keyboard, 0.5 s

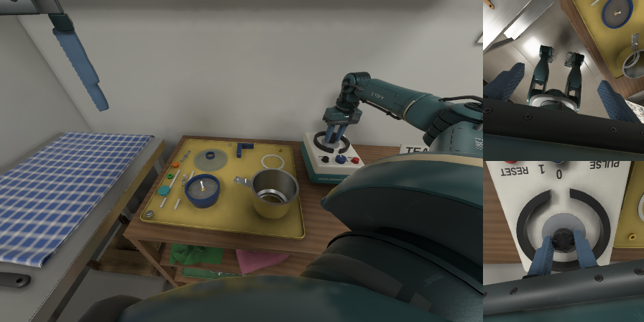R 357 395 572, 0 100 1, -99 0 -11, 31. L -212 80 161, 0 100 0, 82 0 57, 110. Base. Head -35 42. Camera 1305, 0 67 74, 100 0 0

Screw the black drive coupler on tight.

R> a1 e64 x8
